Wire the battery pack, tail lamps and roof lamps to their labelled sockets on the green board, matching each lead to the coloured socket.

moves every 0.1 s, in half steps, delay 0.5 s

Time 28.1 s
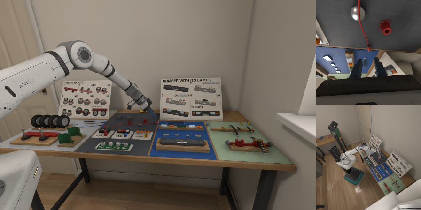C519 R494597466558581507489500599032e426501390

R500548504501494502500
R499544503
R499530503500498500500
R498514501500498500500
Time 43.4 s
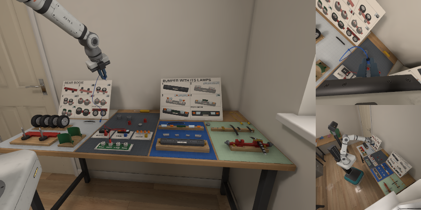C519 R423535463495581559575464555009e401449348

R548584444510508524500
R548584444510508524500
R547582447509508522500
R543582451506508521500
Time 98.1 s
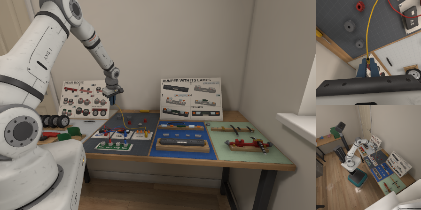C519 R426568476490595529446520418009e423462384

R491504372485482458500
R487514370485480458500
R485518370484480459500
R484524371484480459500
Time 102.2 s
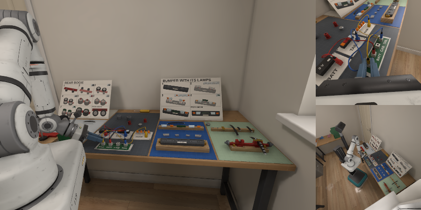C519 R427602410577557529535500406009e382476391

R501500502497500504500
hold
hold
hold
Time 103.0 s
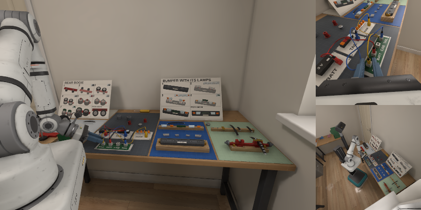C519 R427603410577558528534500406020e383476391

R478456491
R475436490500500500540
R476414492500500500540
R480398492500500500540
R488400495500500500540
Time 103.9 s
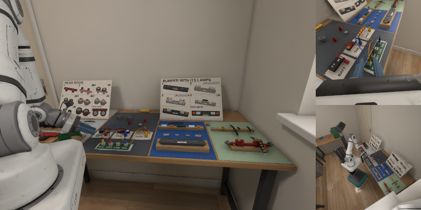C519 R420583407576558528535500406032e385458372

R501494502499500498540
R501500502500500500533
hold
hold
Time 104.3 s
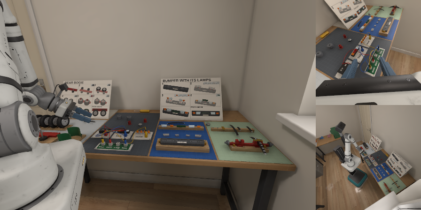C519 R419568407576559528535500406068e393449358

hold
hold
hold
hold
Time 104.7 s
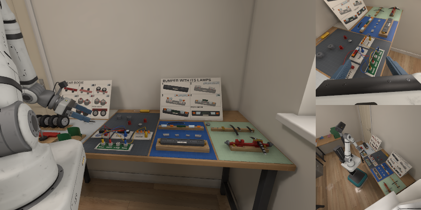C519 R420568407576558528535500406104e393448358

hold
hold
hold
hold
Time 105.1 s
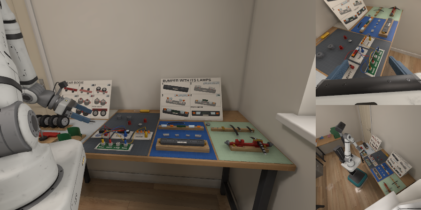C519 R419568407576558528535500406110e393448358

hold
hold
hold
hold
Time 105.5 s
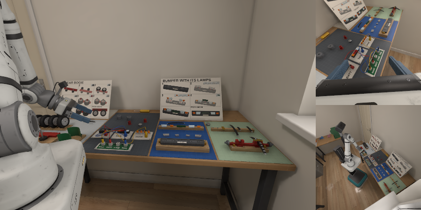C519 R419568407576558528535500406110e393448358

done
